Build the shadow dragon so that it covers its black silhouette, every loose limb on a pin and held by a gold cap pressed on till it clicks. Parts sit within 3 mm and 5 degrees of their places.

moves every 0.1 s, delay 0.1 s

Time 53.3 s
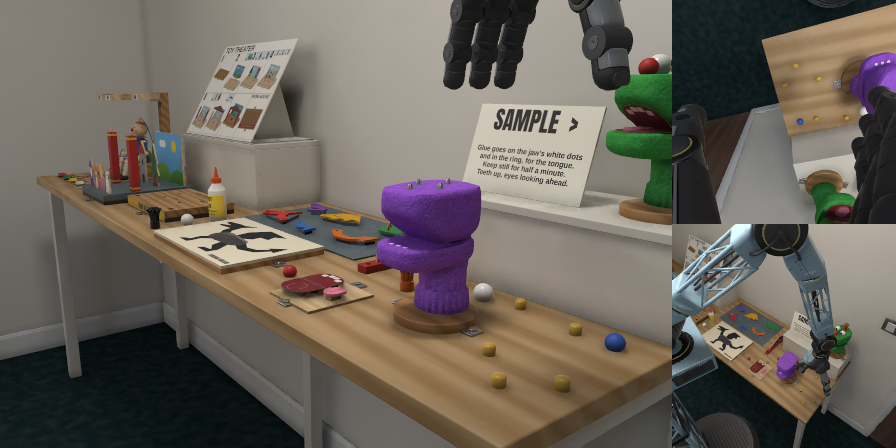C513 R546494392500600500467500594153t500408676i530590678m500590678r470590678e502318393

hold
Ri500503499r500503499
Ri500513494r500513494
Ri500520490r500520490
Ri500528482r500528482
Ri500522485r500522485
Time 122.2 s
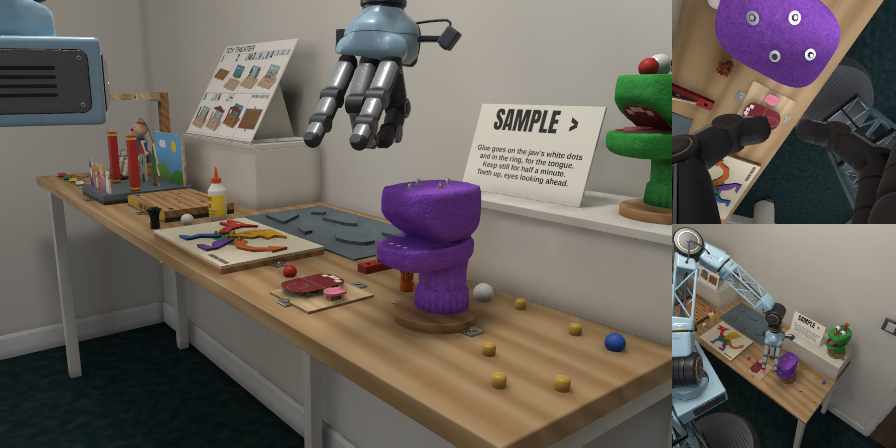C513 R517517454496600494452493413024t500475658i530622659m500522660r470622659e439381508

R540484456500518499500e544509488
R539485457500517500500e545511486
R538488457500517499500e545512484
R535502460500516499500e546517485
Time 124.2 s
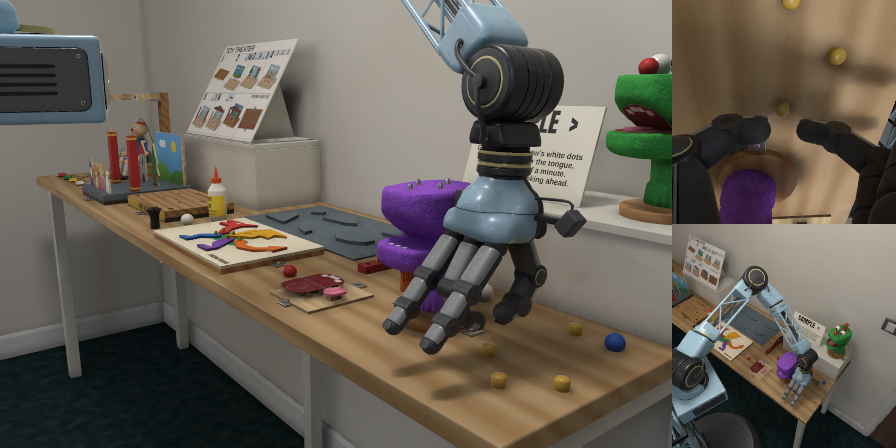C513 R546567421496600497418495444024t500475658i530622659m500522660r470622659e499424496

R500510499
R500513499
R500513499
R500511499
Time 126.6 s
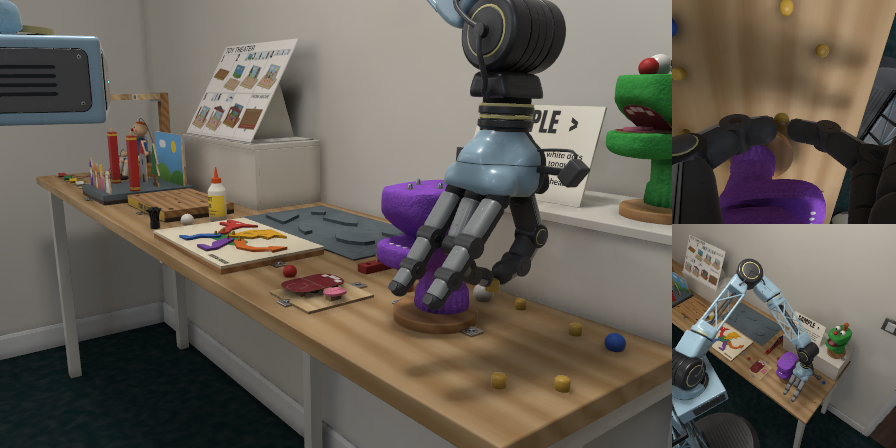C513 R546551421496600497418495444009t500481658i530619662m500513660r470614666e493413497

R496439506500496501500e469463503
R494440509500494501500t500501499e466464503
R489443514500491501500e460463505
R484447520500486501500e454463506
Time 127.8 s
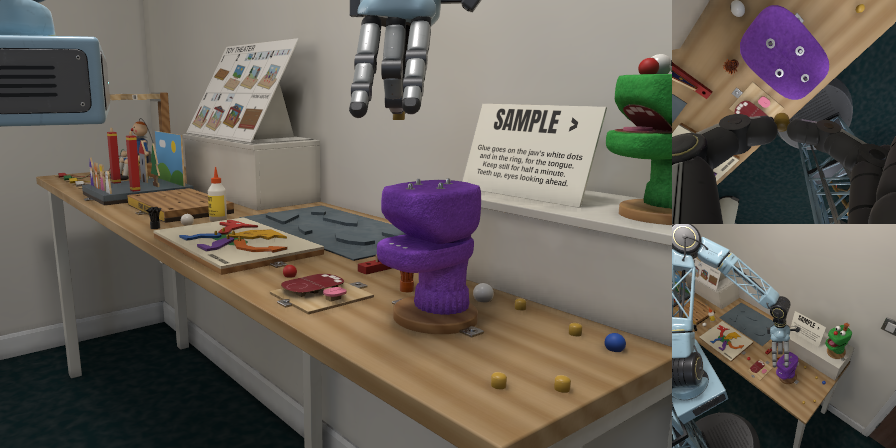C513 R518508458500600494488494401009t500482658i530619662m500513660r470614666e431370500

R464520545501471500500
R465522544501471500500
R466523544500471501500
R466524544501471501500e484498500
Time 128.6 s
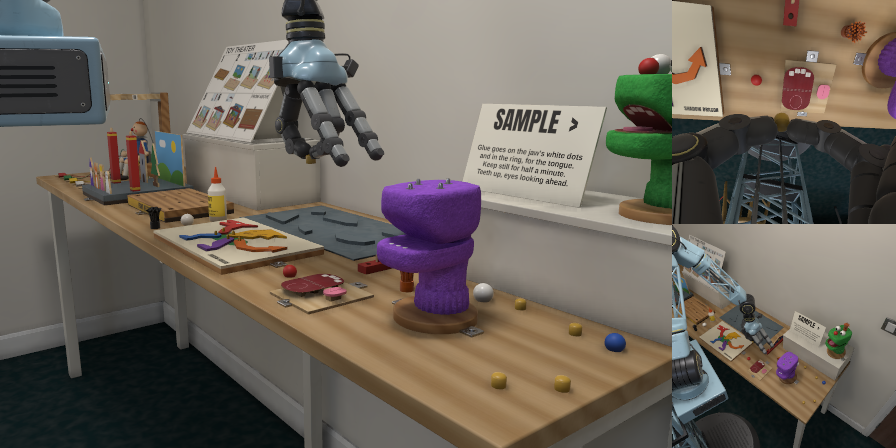C513 R489527495504600495566494425009t500482658i530619662m500513660r470614666e414368500

R467527542501473501500
R467527542501473500500
R467528541501472500500e496513513
R468529542501473501500e497516515
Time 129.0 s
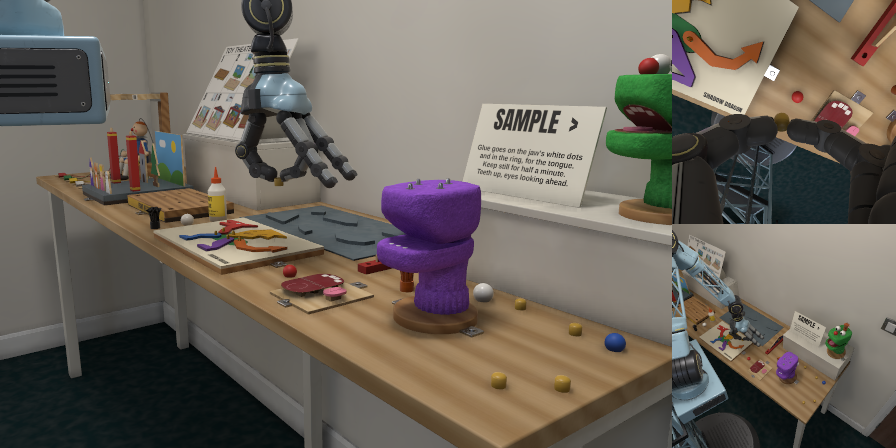C513 R473541515505600497593494463009t500482658i530619662m500513660r470614666e410374506

R469530542501473501500e499517516
R470531541501474500500e500518516
R472530536501477500500e502519516
R477527530501481501500e504518515
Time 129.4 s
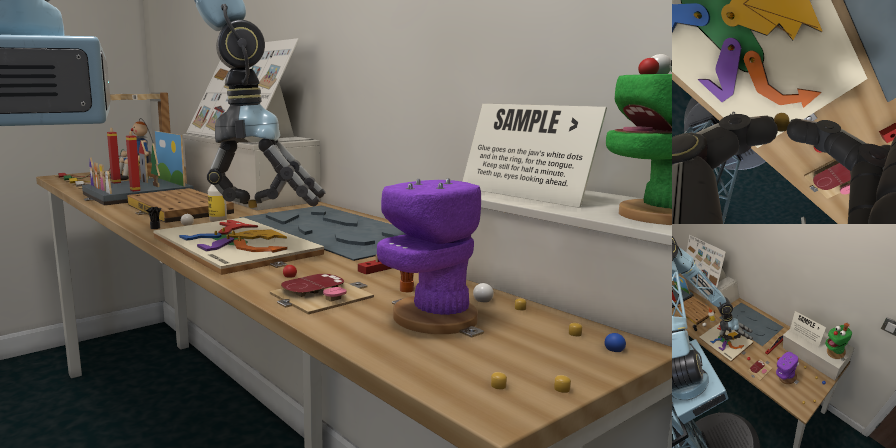C513 R459554533506600499600494503009t500482658i530619662m500513660r470614666e407383514

R486524520501487501500e509515512
R493521511501493500500e513513509
R498512505501497500500e511507505
R499504501e507501501
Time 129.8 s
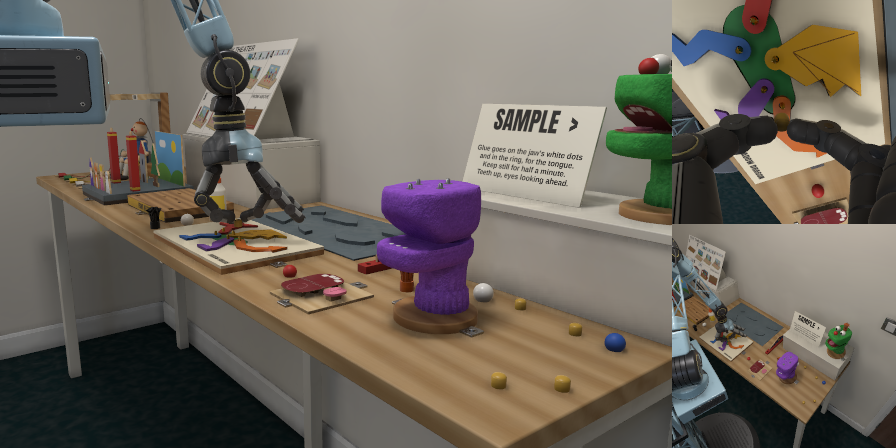C513 R453564541506600500598495520009t500482658i530619662m500513660r470614666e409389519

Re505499499
Re503499499
Re502499500
Re501499500
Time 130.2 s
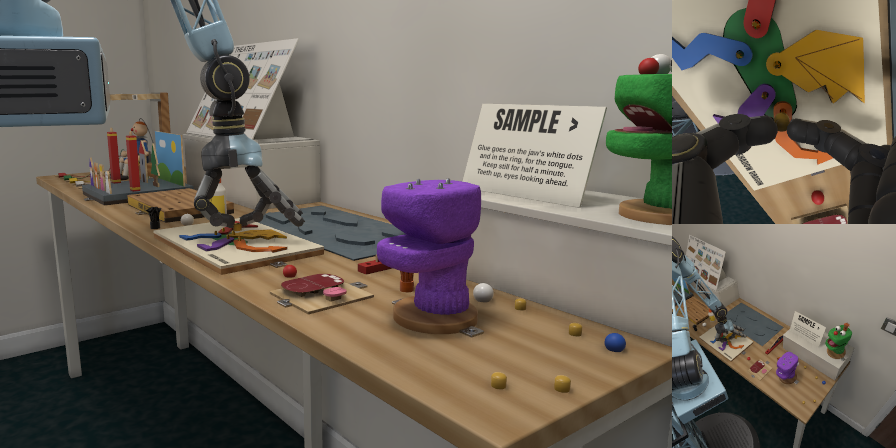C513 R453564541505600501598495520009t500482658i530619662m500513660r470614666e410389518

Re500500500
hold
R501500499
R502502499
R502504500e503504503
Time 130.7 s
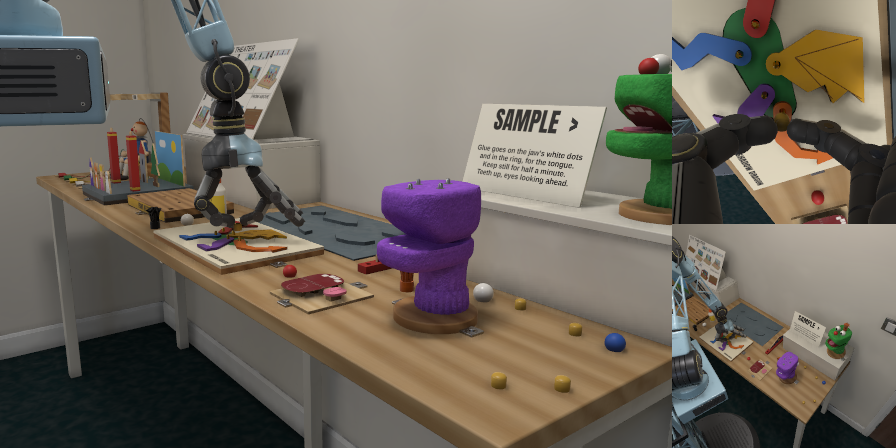C513 R453564541505600501598495520009t500482658i530619662m500513660r470614666e411388518

R502506500e503505503
R501506500e504505503
R500506500e505504503
R500506500e505503503
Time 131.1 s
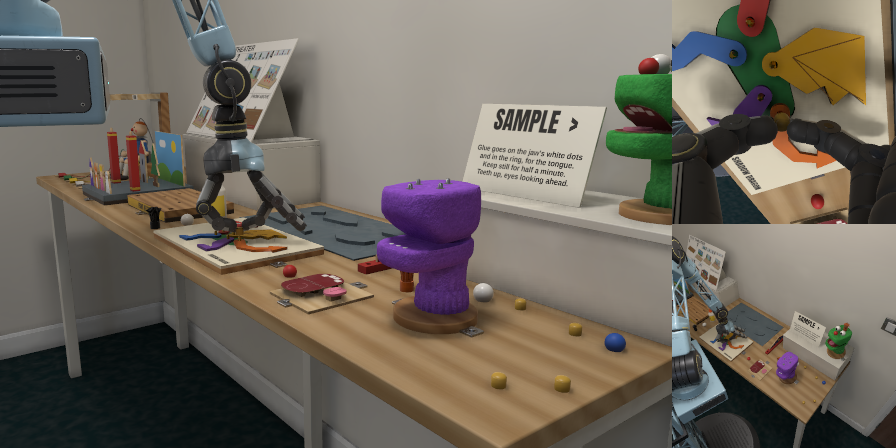C513 R454567541505600501598495520009t500482658i530619662m500513660r470614666e412390520

R500506499e505504502
R500504500e504502501
R500501500e502501500
hold
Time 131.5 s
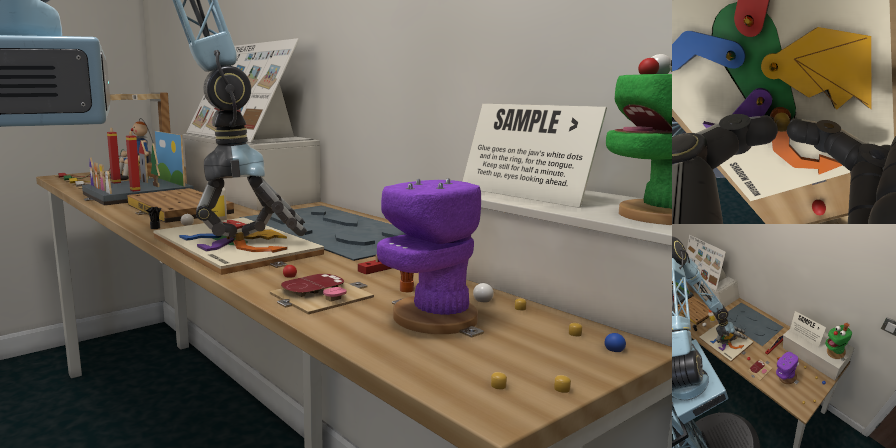C513 R454569541505600501598495520009t500482658i530619662m500513660r470614666e414392521

hold
hold
Rm500499500r500503498
R500499500t500501500m500499500r500501500
Rt500499500m500501500
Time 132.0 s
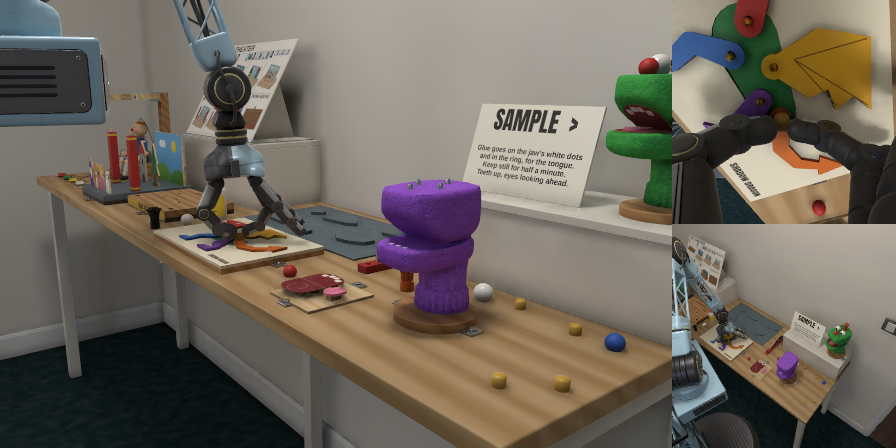C513 R454569541505600501598495520009t500482658i530619662m500513660r470614666e414392521

hold
Rt500498500m500502500r500498501
Rt500496500i500502499m500505500r500503498
Rt500495500i500503497m500507500r500507494
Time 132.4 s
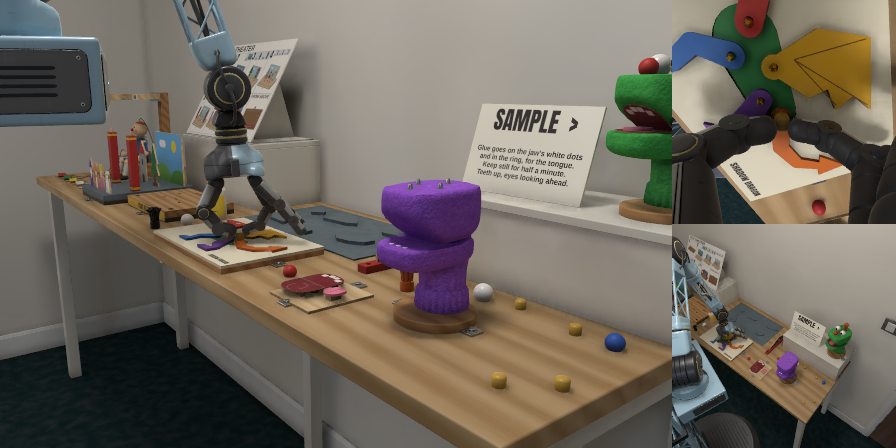C513 R454569541505600501598495520011t500480658i530619662m500514660r470613666e414392521

Rt500496500i500504496r500509493
Rt500498500i500504496r500506494
Rr500505496
Rr500505496
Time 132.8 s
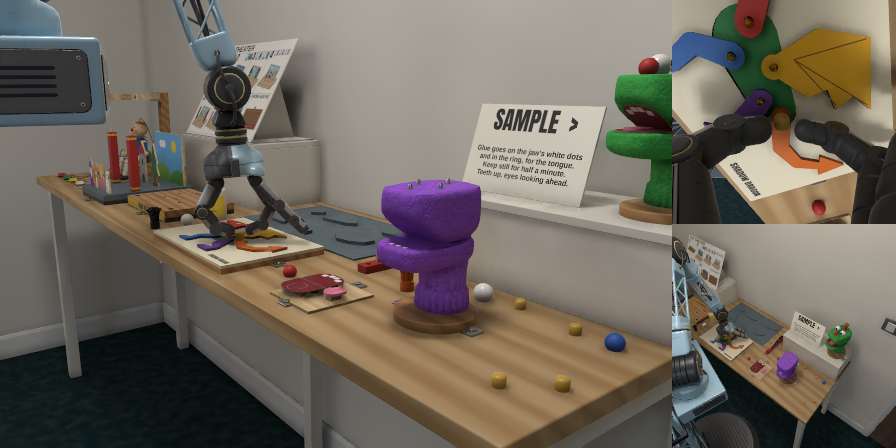C513 R454569541505600501598495520021t500477658i530619662m500520660r470620662e414392521

hold
hold
R501492499r500502498
R502483497
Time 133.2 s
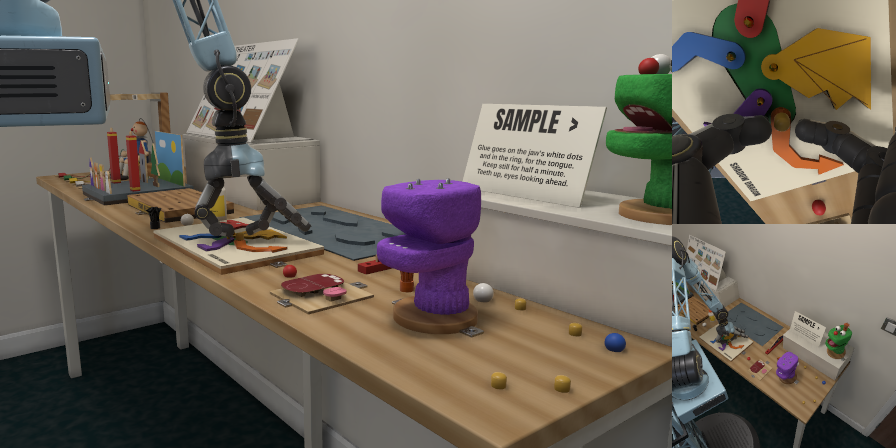C513 R454569541505600501598495520022t500476658i530619662m500521660r470624658e414392521

R506475489e495481487
R513472479e502475482
R521469468e513471476
R527468460e521469472
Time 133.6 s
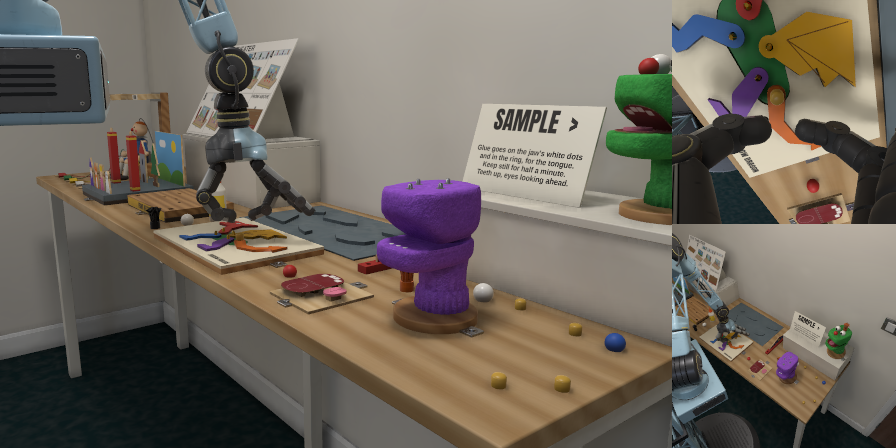C513 R457559537505600501598495520022t500476658i530619662m500521660r470625657e413384515

R529469455e524469470
R530471453e523472469
R530473453e521475469
R531474453e519477469
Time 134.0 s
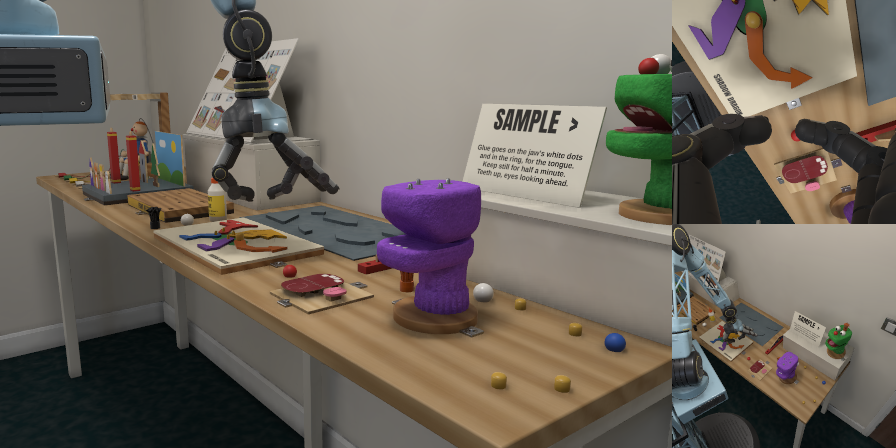C513 R471544516505600502598495520022t500476658i530619662m500521660r470625657e426367498

R531475453e517479469
R531475452e515480470
R531475452e513482471
R531476452e512484471
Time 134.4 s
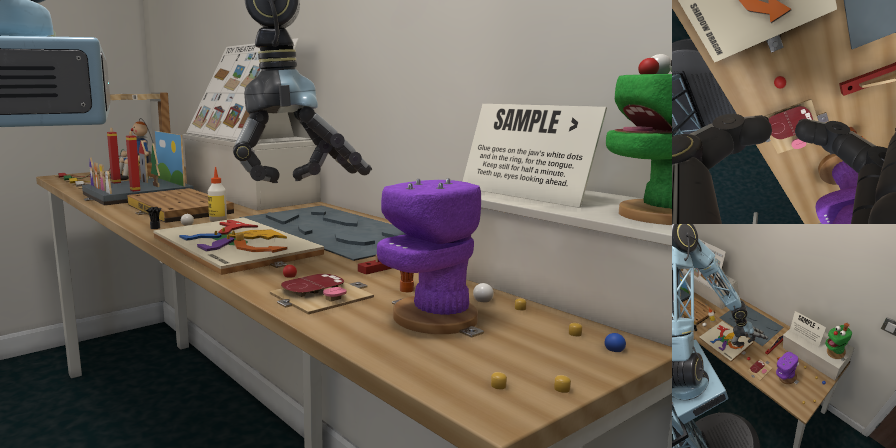C513 R484533495505600502598495520022t500476658i530619662m500521660r470625657e434358483

R531478452e511486472
R532478452e510488473
R532478451e510490475
R533479451e510491476
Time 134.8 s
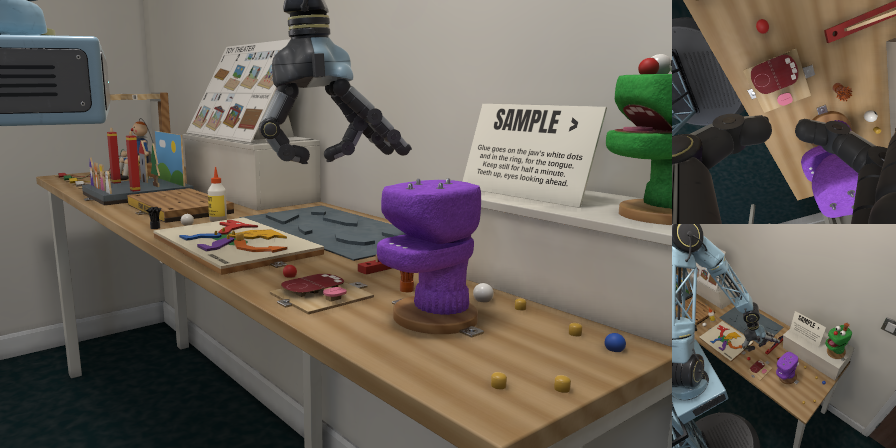C513 R496524477505600502598495520022t500476658i530619662m500521660r470625657e439353473

R533480451e511493478
R533481451500500500500e512495480
R533483451e514497481
R533484450e516499483
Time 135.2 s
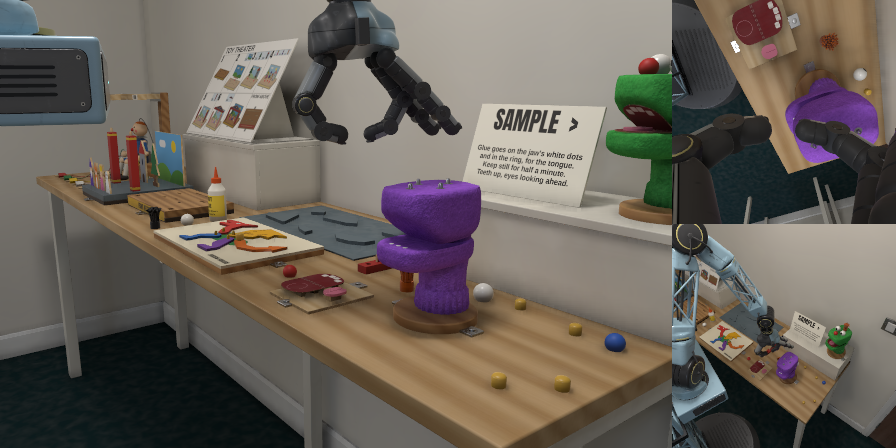C513 R511514452505600502598495520022t500476658i530619662m500521660r470625657e446349459

R533486450
R533489450
R533495450
R533499451e532510491
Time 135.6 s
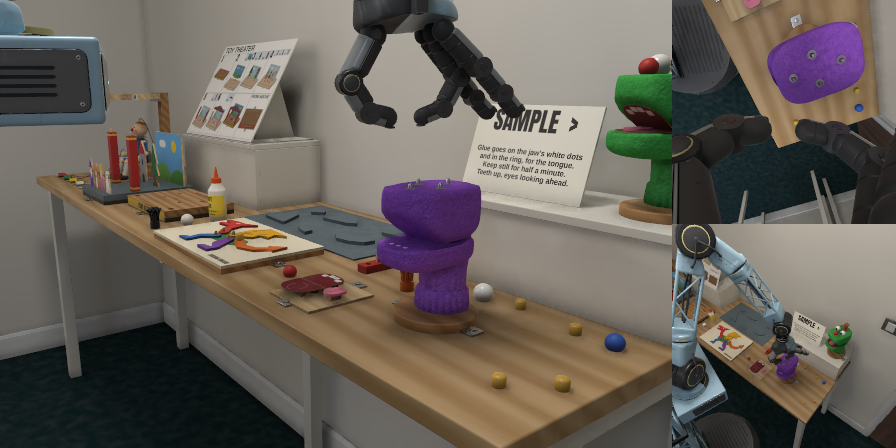C513 R526509431505600502598495520022t500476658i530619662m500521660r470625657e456350452

R530507455e536516497
R527515459e539519495
R524527464
R520539469
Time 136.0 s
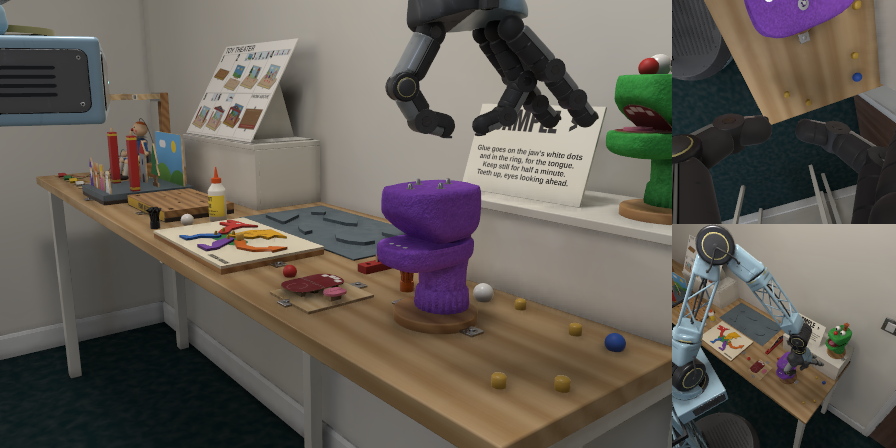C513 R537512414504600502598495521022t500476658i530619662m500521660r470625657e468356450

R515550477
R509557485e548532484
R505560492e545534483
R502561496e542534478
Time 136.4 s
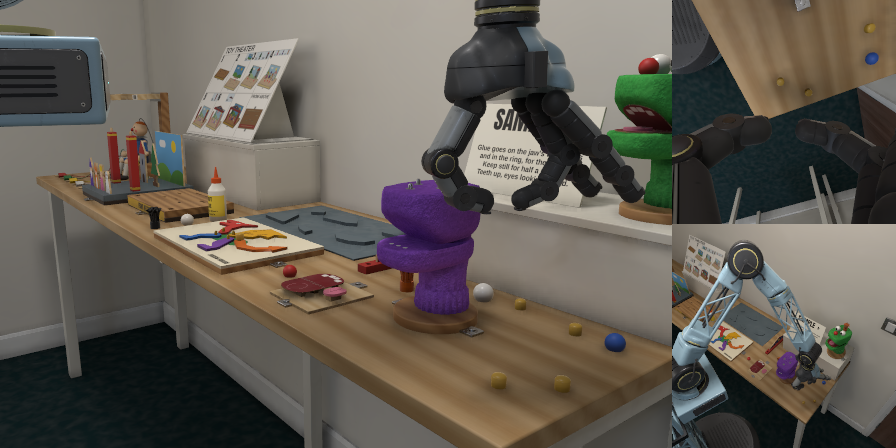C513 R544532403504600501598496520022t500476658i530619662m500521660r470625657e489368444

R501558499e538533475
R500552500e532531474
R499543501e525526475
R499533502
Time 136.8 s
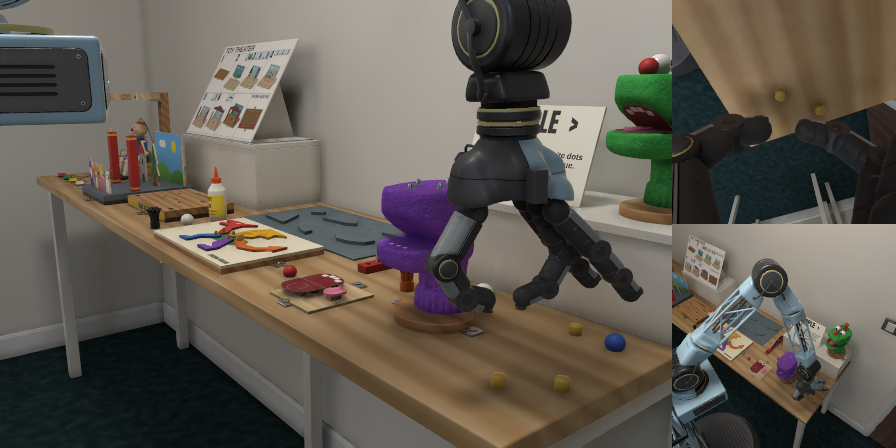C513 R545557401504600501598496520022t500476658i530619662m500521660r470625657e506384435

R500521501
hold
R500501500
R499499501
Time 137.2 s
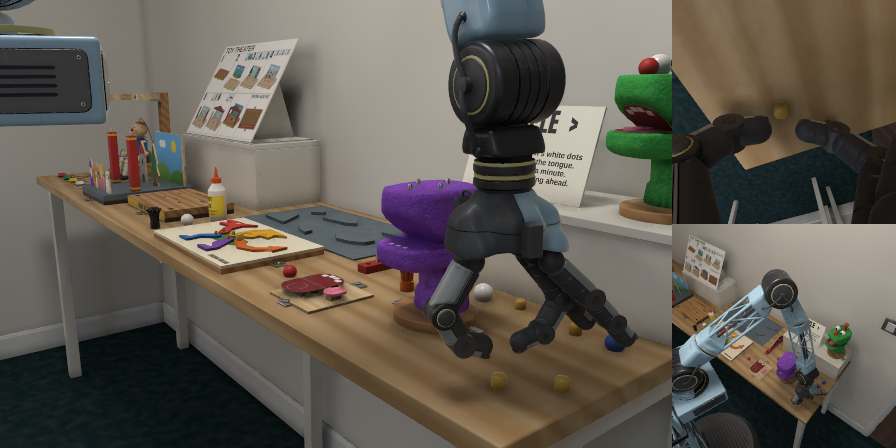C513 R545567401505600501598495520022t500476658i530619662m500521660r470625657e512390429

hold
hold
R500505499
R500510498
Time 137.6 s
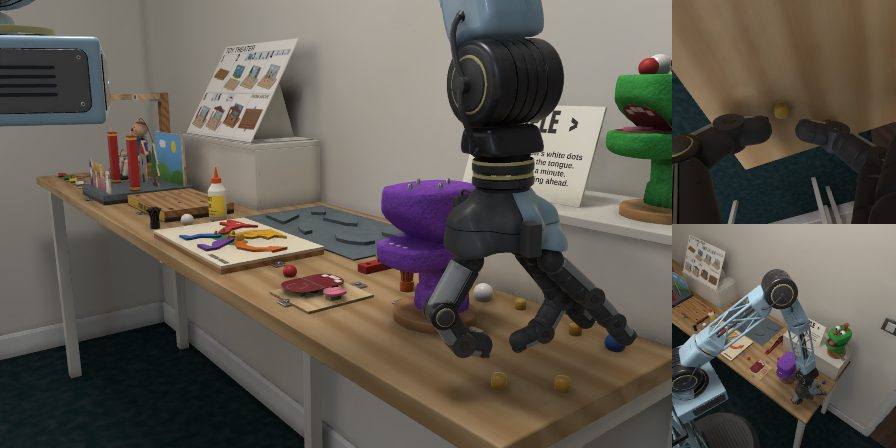C513 R544567401505600501598495520022t500476658i530619662m500521660r470625657e512390428

R500514498
R500514499
R500511500
R500507500t500502500i500506495m500498500
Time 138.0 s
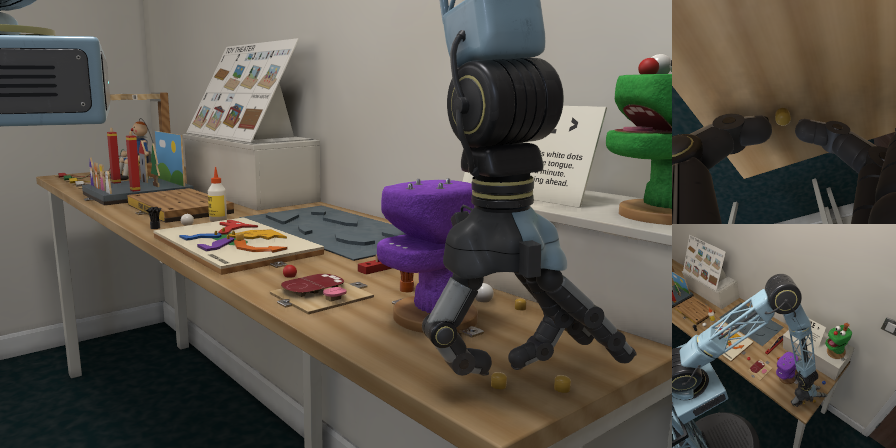C513 R544573401505600501598495520022t500476658i530619662m500521660r470625657e515394424

R500504500t500505500m500495500
R500502500t500505500
Rt500505500m500495500
Rt500504500m500495500
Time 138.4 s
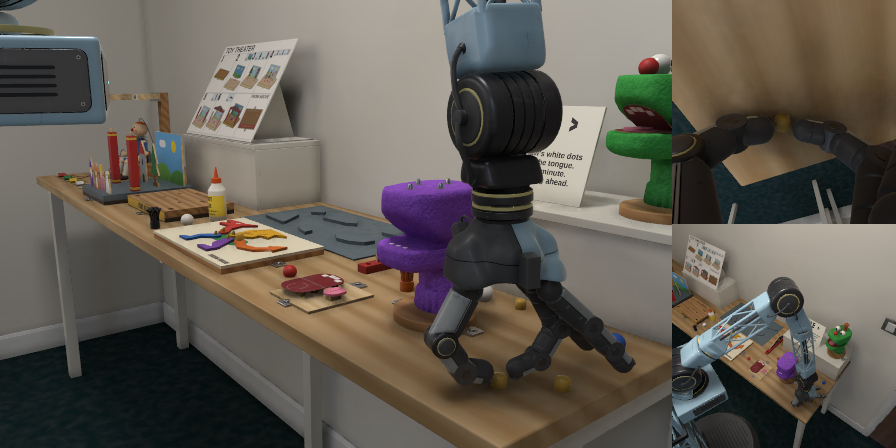C513 R545575401505600501598495520014t500480658i530624658m500517660r470625657e516395422

Rt500503500m500495500
Rt500504500m500495500
Rt500500499m500498499
Ri500498501r500496503
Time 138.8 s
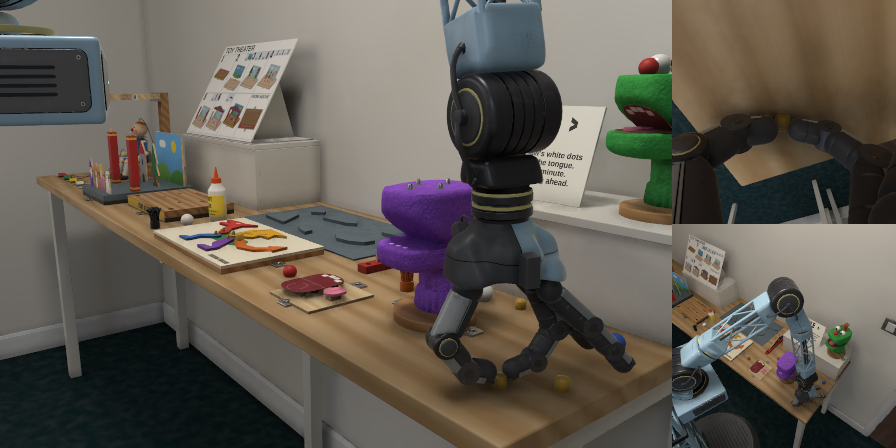C513 R545575401505600501598495520008t500483659i530624657m500514661r470625657e516395422

Ri500497503r500494505
Ri500497503r500493505
R500499500r500495504
R500492500
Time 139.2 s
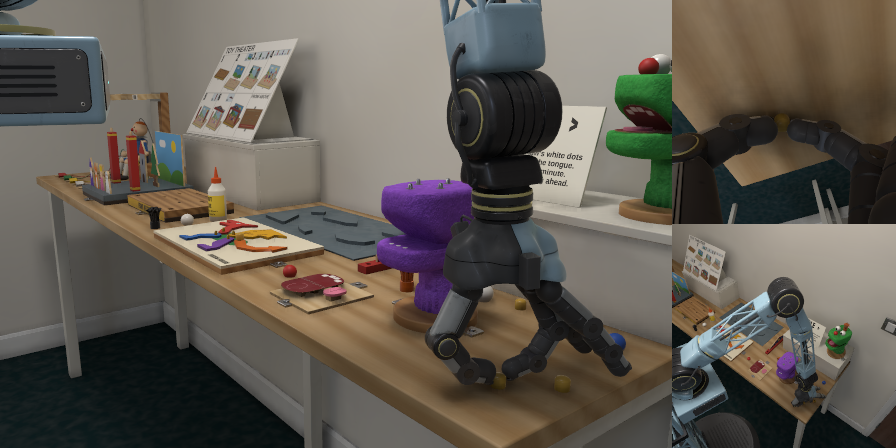C513 R544575401505600501598495520009t500482658i530620661m500513660r470618662e516395422

R500484500
R500473500e486481521
R500463500i500499501r500499501e480475527
R499452501e472468531
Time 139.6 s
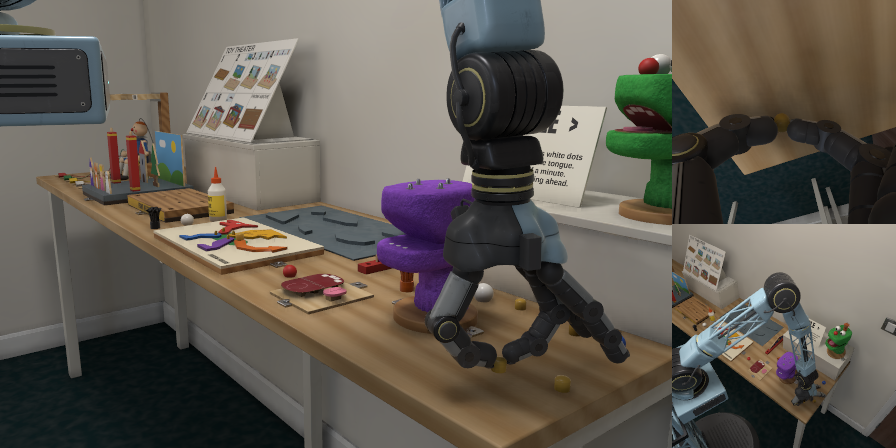C513 R545568401505600501598495521009t500482658i530620661m500513660r470617663e512390427

R499444501e465465531
R498440503e461464530
R496440505e458465528
R494440509e456466525
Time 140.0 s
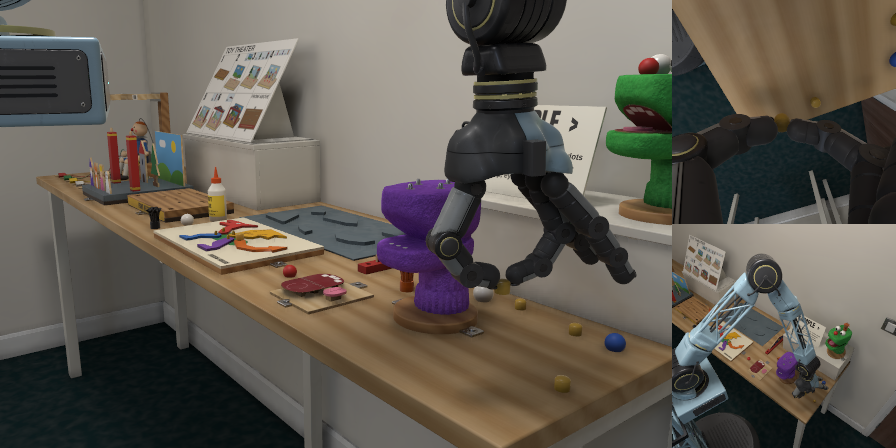C513 R544545401506600502598494520009t500482658i530619662m500513660r470616664e498375438

R491443514499499501500e453467522
R486450521e452470520
R481458528500498501500e452474518
R476469536500498501500e454477514
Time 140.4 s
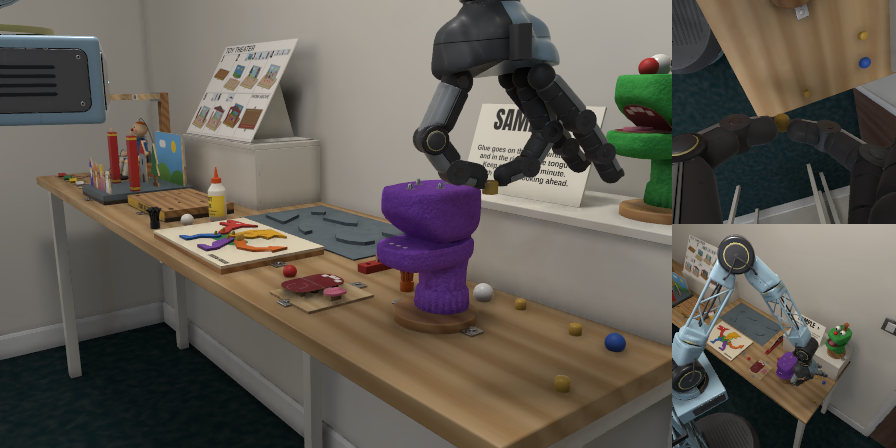C513 R539519409506600501598494521009t500482658i530619662m500513660r470616664e472357448

R471479542500498501500e456476501
R469490546499497501500e461479493
R467497548500497500500e467485499
R467504550500497500500e473492509
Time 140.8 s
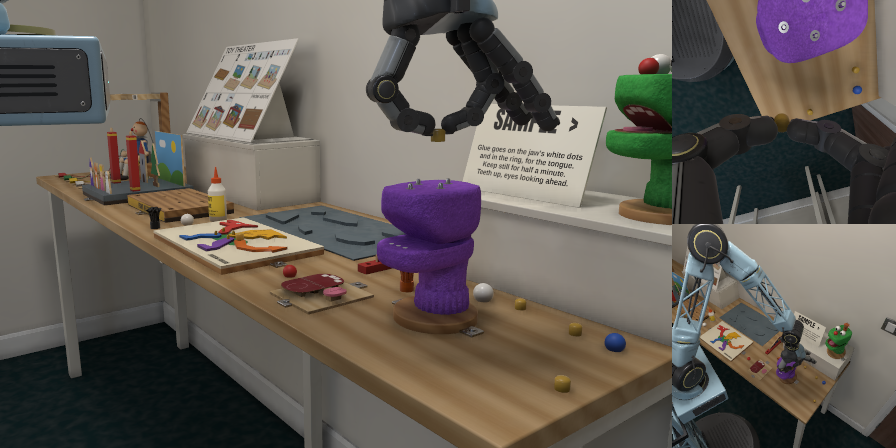C513 R528511425505600501597494524009t500482658i530619662m500513660r470616664e458350448

R466508551500497501500e478496514
R466511549500497501500e482499516
R467513548
R467515549501498500500
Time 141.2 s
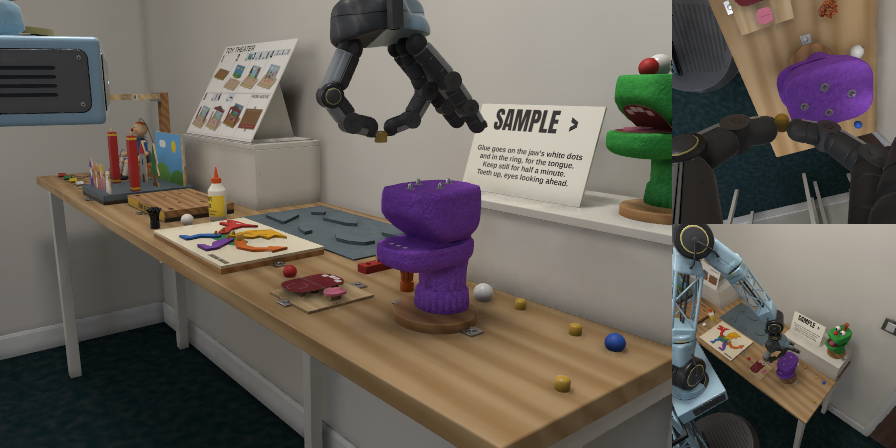C513 R514514446505600501596495529009t500482658i530619662m500513660r470616664e448347453

R467517548501497500500t500501500m500498499
R468518547501497501500
R468518547501497501500
R468519548e490510528
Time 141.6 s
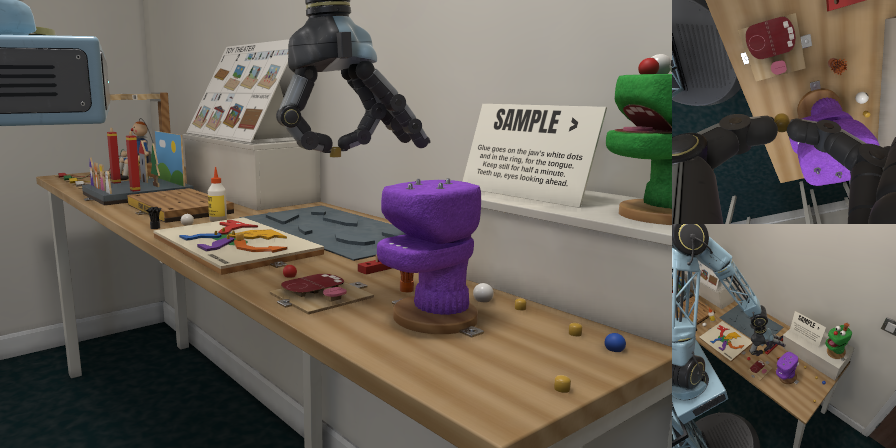C513 R500521467505600501595495532008t500482658i530619662m500513660r470616664e443349462

R468519547501498500500
R468520547501497500500
R469521546501497500500
R469522546501497500500
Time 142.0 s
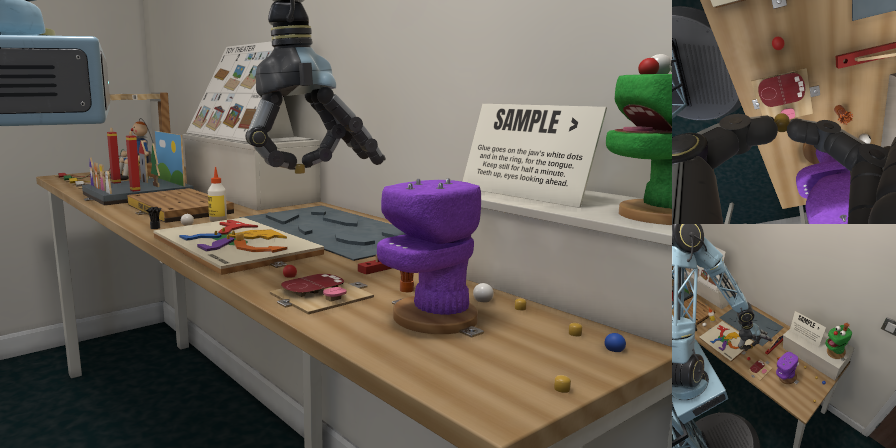C513 R486530488505600501593495535008t500482658i530619662m500513660r470616664e438354476

R469522546501497500500
R469522546
R469522546501498501500
R469523546501497501500e478523533
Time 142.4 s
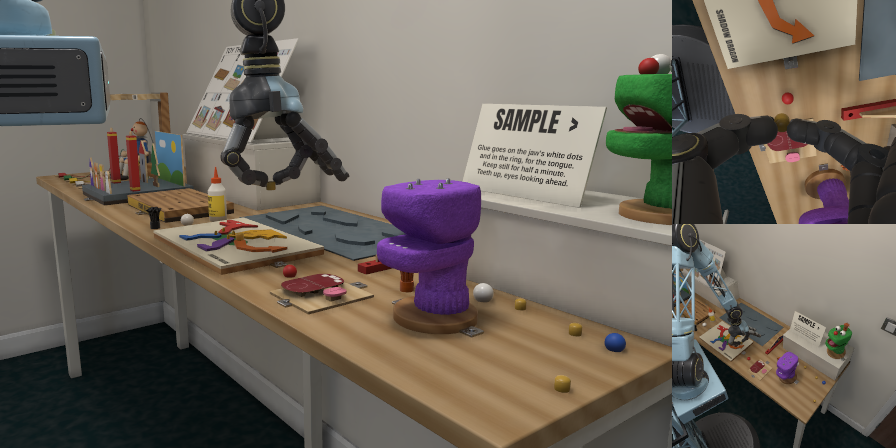C513 R471541511505600502592494539008t500482658i530619662m500513660r470616664e430364494

R469524546501497500500e475524533
R469525546e476525531
R470525545501498500500e477526529
R473525540501497500500e480526526
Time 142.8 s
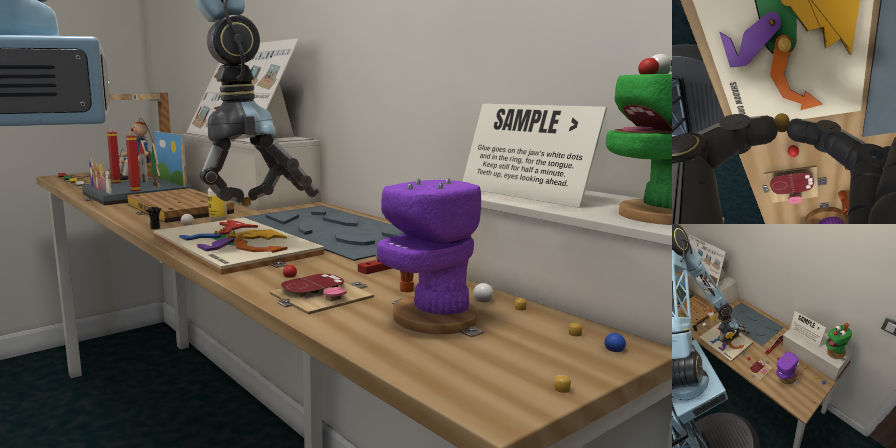C513 R459550528505600502591495542008t500482658i530619662m500513660r470616664e420373505

R476524535e484524522
R484522524501499500500
R491520514
R496513506
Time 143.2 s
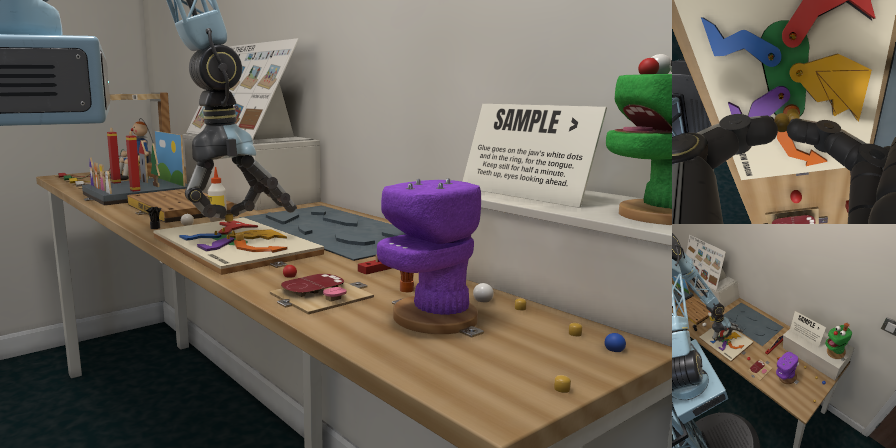C513 R449561543505600502589495544008t500482658i530619662m500513660r470616664e411384515

hold
hold
R501499500
hold
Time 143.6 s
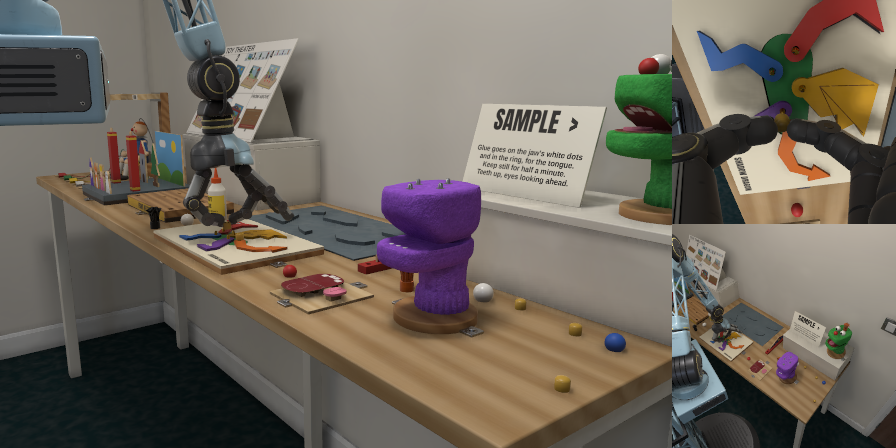C513 R447564545505600503589494545008t500482658i530619662m500513660r470616664e413387517

hold
hold
R501500500
hold
hold
